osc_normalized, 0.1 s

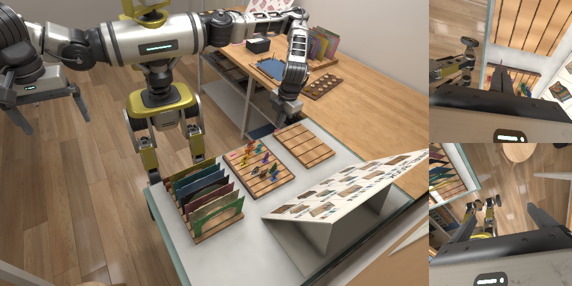R 298 -286 340, 0 0 -100, 0 -100 0, 110. L 307 364 130, 0 0 -100, 99 13 0, 1. Base. Camera 795 -110 700, -62 27 -73, 38 92 2

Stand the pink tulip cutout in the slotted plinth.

[0.000, 0.000, 0.000, 0.000, 0.000, 0.000, -1.00, 0.001, -0.146, -0.008, 0.004, -0.001, -0.001, 1.00, 0.000, 0.000, 0.000]
